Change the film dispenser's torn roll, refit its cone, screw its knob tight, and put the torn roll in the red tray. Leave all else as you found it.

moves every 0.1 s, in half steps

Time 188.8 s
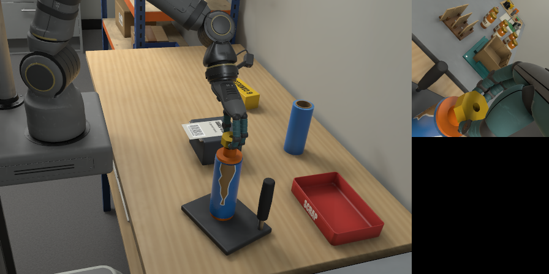C532 R522620445499600501543501410033t513517604i520562605m504562605e438542480

R502500504499384498500t501505499i499497499m501497499
R503498503499402498500t501506499i499495499m500495499
R503498503499414498500t501514497i499490498m500490497
R503500503500418500500t502527492i499483496m500484495
R503500503500418500500t504535485i498478494m500480492
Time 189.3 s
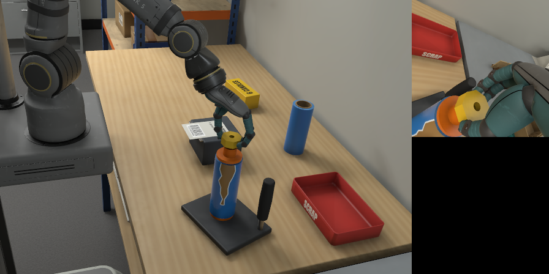C532 R522620445499600500592501460033t513518604i520563605m505562605e430540479

R503500503502418499500t504534487i498480495m500481493
R503498503502412499500t504533487i497479494m500480493
R504498505502394499500t504530489i498480495m500481494
R504498505502374499500t503525492i498484497m500485496
R502498506504358498500t503519495i499487498m500488497
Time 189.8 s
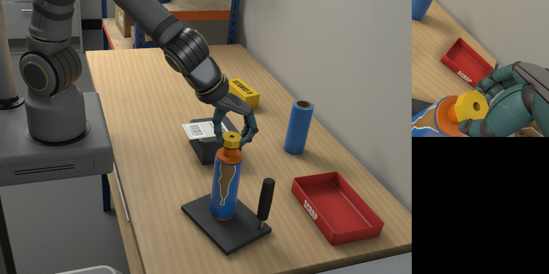C532 R522619445499600498597501525032t512518604i521562605m505562605e437542475

R502500506504350498500t502514497i498491499m500491498
R502500506504348500500t502510498i499493499m501493498
R500500504503348501500t502508499i499495499m501495499e594564431
R499500503503350501500t502507499i500496499m501497499
R498500501501354502500t502506499i500497499
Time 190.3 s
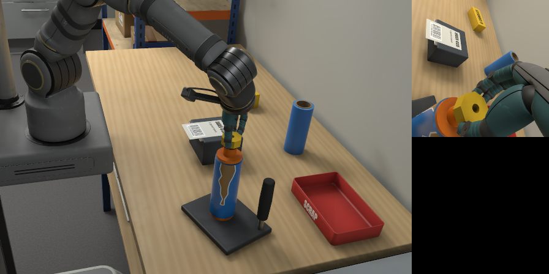C532 R523619445500600499526501596034t513515605i520561605m505561605e456552462

R498500501501368502500t502510498i500496499m500496499
R498500501501388502500t501508499m500497499
R498500501501420502500t500502500i500499500m500499500
R498500501500448500500t500499500i500501500m500501500
R498500501500474500500t500498500m500502500
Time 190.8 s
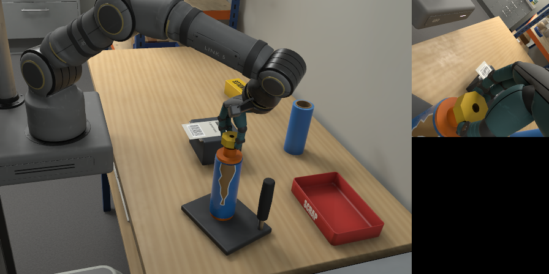C532 R522619446500600500455500589035t513514605i520562605m505561605e468564458

R500500500500488500500t500498500i500502500m500502500
R500500500t500497500i500503500m500503500
R500500500t500494500i500506500m500507500
Rt500496500m501508500
Rm501505500
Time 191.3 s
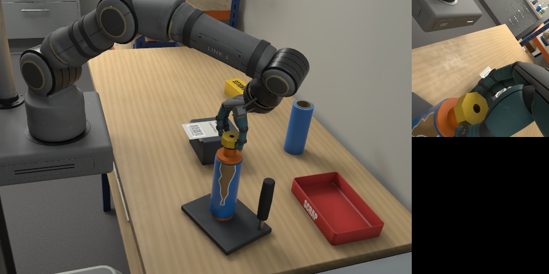C532 R522619446500600500450500587047t513509605i520568605m505568605e468565458

hold
R500498500500506500500
R500498500500514500500t500501500m500499500
R500498500500536500500
R500498500500562500500
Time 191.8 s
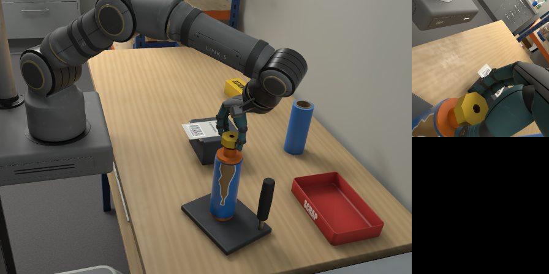C532 R522619446500600500456500590048t513509605i520569605m505570605e467564458

R501498502500592500500
R500498500500618500500
R500498500500636500500
R500498500499646498500
R500498500499648498500
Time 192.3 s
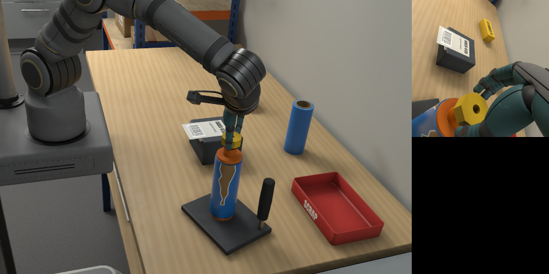C532 R522619446500600499534501594047t513509605i520569605m505569605e454551462

R500498500499648498500
R500500500502648499500
R499500498502650499500
R499500498500636500500
R500500500499616498500
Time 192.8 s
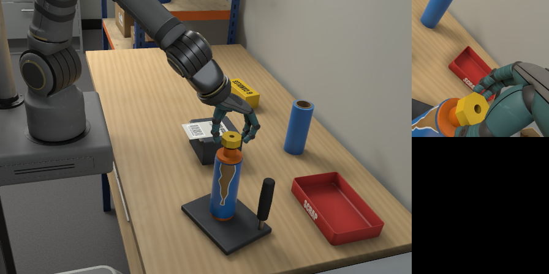C532 R522619446499600500598501519047t513509605i520569605m505569605e436541475

R502498499499598498500
R503498501499588498500
R504498500499582498500
R505498502499580498500
R504498500499580498500
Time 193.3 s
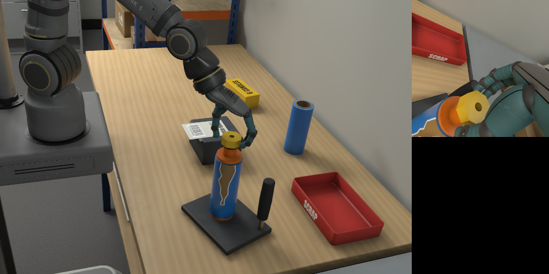C532 R522619446499600500590501457047t513509605i520569605m505569605e431540479

R504498498499590498500
R503498497497610499500
R505498496497630499500
R505496496495644498500
R503496497495650498500
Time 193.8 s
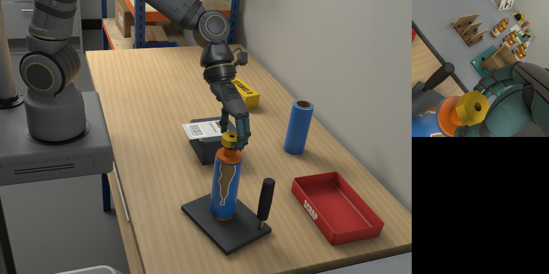C532 R522619446499600501535502406047t513509605i520569605m505569605e439542480

R502498499497650499500
R500500500498650501500
R500502500498650501500
R499502503498644501500
R499500503498628501500
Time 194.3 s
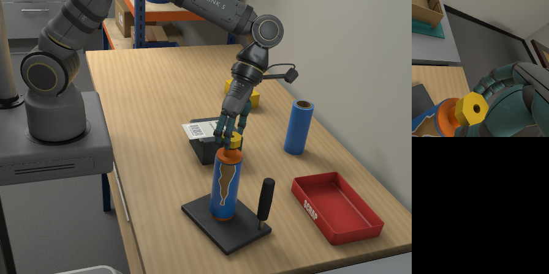C532 R522619445501600500436500423047t513509605i520569605m505569605e462553479

R498500501501606502500t500505500i500495500m500495500
R500498500501574502500e541544474
R500500500501544502500i500495500m500495500
R500498500500512500500t500504500i500495500m500495500
R500498500500482500500t500504500m500496500
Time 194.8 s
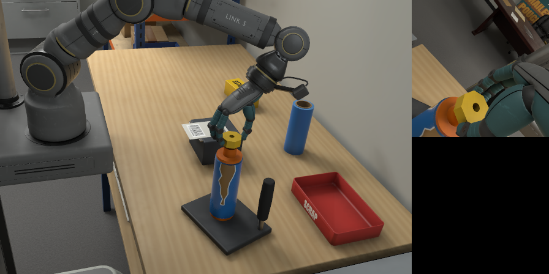C532 R522619446500600500407500464038t513514605i520564605m505564605e471561475

R500500500500448500500i499500500
R500500500500418500500t500512498i499494499m500494498
R500500500500388500500t502528492i498486497m500487495
R502498499500368500500t503533488i498482496m499483494
R502498499500356500500t502525492i499487497m500488496
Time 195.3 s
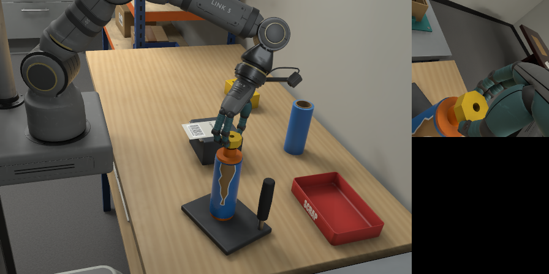C532 R522619446500600500440500420032t513517604i520562605m505562605e461552479

R502498499500352500500t502526492i499485497m500486496
R502498499500350500500t502525493
R503498501500352500500t502523494i499487498m500488497
R503500503500354500500t502519495i499490498m500490497
R502500504500362500500t501512497i499493498m500494498
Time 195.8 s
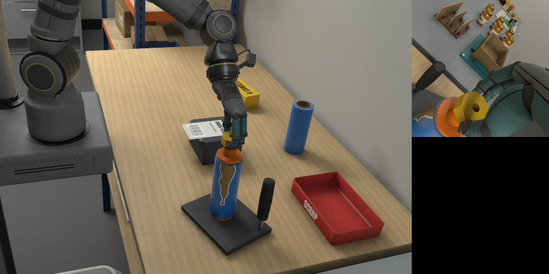C532 R522619445500600500539500408032t512517604i520562606m505561605e438542480

R502500504500380500500t501509499i499495499m500495499
R502500504500398500500t501505499i499496499m500496499
R503500503500412500500t501507499i499493499m500494499
R503500501500418500500t501513497i499490498m501491497
R503500501502418499500t502520495i499486497m500487496
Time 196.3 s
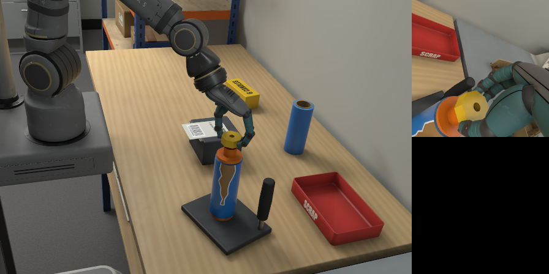C532 R522619445499600499591501458034t512517604i520563605m505563605e430540479

R503500501502418499500t502524493i499484496m500485495
R502500504502414499500t503526492i499484496
R502500504502398499500t502525493
R502500506504378498500t502523493i498485497
R502500506504360498500t502521494i498487497m501487496
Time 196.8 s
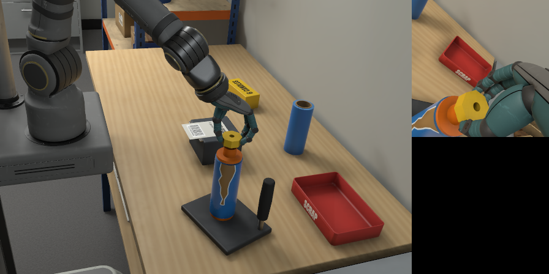C532 R522619445499600498598501522032t512518604i521563605m504562605e436541475

R502500506504352498500t502517496i498489498m501490497
R502500504504350500500t503515497i499491499m501491498
R502500504503348501500t503513497i499492499m500492498
R499500503503350501500t503512498i499493499m500493499
R499500503503352501500t502511498i499494499m500495499
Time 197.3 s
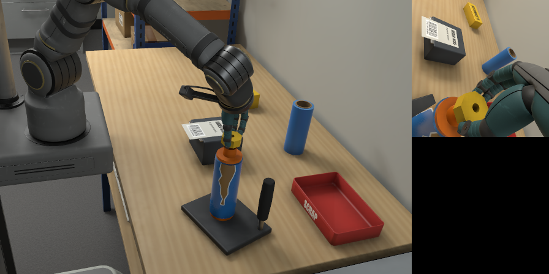C532 R523619445501600499531501595033t513516605i520562605m505561605e455552463

R499500503502364504500t501511498
R498500501501382502500t501509498i500495499m500496499
R498500501501412502500t500504500i500498500m500498500
R498500501501442502500t500499500i500501500m500501500
R498500501501468502500t500499500
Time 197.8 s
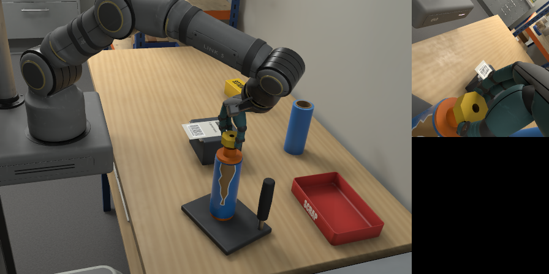C532 R522619446500600500456500590035t513514605i520562606m505561606e468564459

Rt500499500i500502500m500502500
Rt500498500i500503500m500503500
R500500500t500495500i500505500m500506500
Rt500494500i500506500m501508500
Rt500497500m501505500
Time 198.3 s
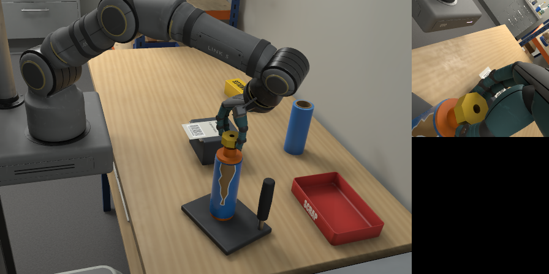C532 R522619446500600500450500587045t513510605i520567605m505568606e469565459

hold
R500500500500504500500
R500498500500512500500
R500498500500530500500
R500498500500556500500
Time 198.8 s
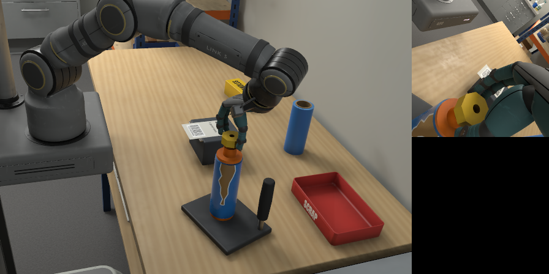C532 R522619446500600500455500589049t513509605i520570605m505570606e468564459

R500498500500586500500
R500498500499614498500
R501498502500634500500
R500498500500644500500
R500498500500648500500
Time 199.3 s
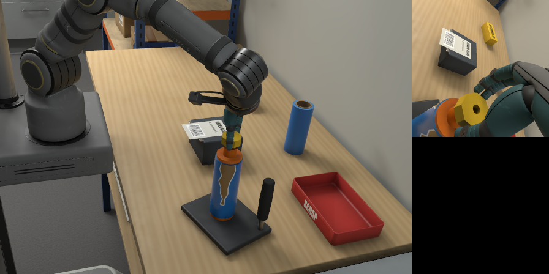C532 R522619446500600500530500596049t513509605i520570605m505570606e455552462

R500498500500648500500
R500500500500650500500
R500500500499650498500
R500500500499640498500
R499500498499620498500
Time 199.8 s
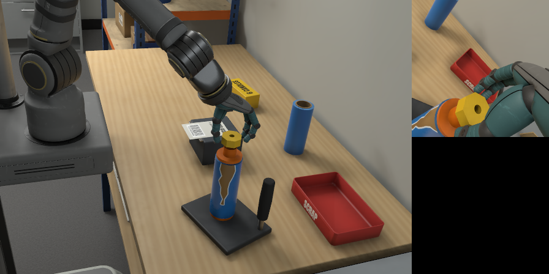C532 R522619446499600500597501523049t513509605i520570605m505570606e437542475

R502498499499600498500
R502498499499588498500
R503498501499582498500
R503498503499582498500
R504498500499582498500
